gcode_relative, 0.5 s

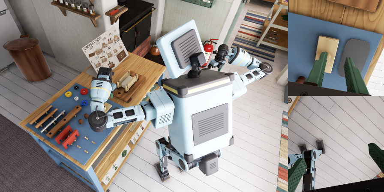R 326 -380 939, 1 0 -100, 1 -100 0, 110. L 368 470 938, 1 0 -100, -79 -61 -1, 31. Base. Camera -462 587 1892, 59 -27 -76, -37 -93 4

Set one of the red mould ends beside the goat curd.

T2 G91 G1 X-61.7 Y99.9 Z-4.1 A-0.3 B0.3 C-0.1 S31.1
